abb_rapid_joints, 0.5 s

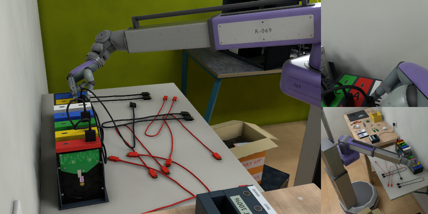R joints 60 78 273 55 -77 -40, 569 -538 107, 22 63 -75, 95 -31 1, 1, tips 15 33 122, 15 65 123, 7 32 69, -8 29 63, -17 31 56. Torso joints 705. Base. Camera 992 511 604, -52 -74 -43, -82 57 2
MoveAbsJ [60.1,77.9,273.3,55.2,-77.2,-40.5], vmax, fine, tool0;
g_MoveTo 1.2;
Set_thumb [15.3,32.7,121.6];
Set_index [15.2,65.3,122.6];
Set_middle [7.2,32.3,69.3];
Set_ring [-7.8,28.8,63.4];
Set_little [-17.1,30.9,55.9];
Set_torso [704.8];
Set_base [0.0,0.0,0.0];

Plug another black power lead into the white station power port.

MoveAbsJ [60.1,77.5,274.3,55.1,-76.8,-40.9], vmax, fine, tool0;
g_MoveTo 0.0;
Set_thumb [17.3,55.7,112.1];
Set_index [19.3,40.7,115.3];
Set_middle [7.1,32.3,69.9];
Set_ring [-8.3,29.1,62.6];
Set_little [-16.3,31.0,56.7];
Set_base [-0.1,0.1,0.0];
